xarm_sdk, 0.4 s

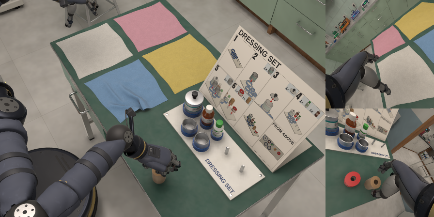R 383 -503 902, 0 0 -100, 77 -64 0, 65, tips 15 7 124, 24 87 125, 7 87 126, -10 41 66, -22 39 60. L 512 173 977, 0 0 -100, -100 0 0, 96, tips 15 12 123, 21 -106 124, 4 -106 125, -13 -107 122, -28 -104 102. Base. Camera 99 -890 1895, 35 46 -82, 79 -61 0
right.set_servo_cartesian([383.3, -503.3, 902.5, 179.9, 0.0, 50.1])
right.set_gripper_position(576)
right.move_thumb(15.2, 6.8, 124.4)
right.move_index(24.1, 86.6, 125.4)
right.move_middle(6.6, 87.2, 125.7)
right.move_ring(-10.2, 40.5, 65.9)
right.move_little(-21.6, 39.0, 59.7)
left.set_servo_cartesian([512.4, 172.9, 977.3, 179.9, 0.0, -90.0])
left.set_gripper_position(850)
left.move_thumb(15.0, 12.0, 123.1)
left.move_index(21.1, -105.6, 124.2)
left.move_middle(4.0, -106.2, 125.3)
left.move_ring(-12.6, -106.9, 121.5)
left.move_little(-28.2, -104.4, 102.2)
base.move(0.0, 0.0, 0.0)

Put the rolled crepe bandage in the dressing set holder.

right.set_servo_cartesian([381.9, -503.2, 874.5, 179.9, 0.0, 50.1])
right.set_gripper_position(577)
right.move_thumb(14.5, 6.0, 124.3)
right.move_index(24.0, 86.8, 125.4)
right.move_middle(6.6, 87.3, 125.8)
right.move_little(-21.2, 39.3, 59.0)
left.set_servo_cartesian([512.3, 173.0, 977.3, 180.0, 0.0, -90.0])
base.move(0.1, 0.0, 0.0)
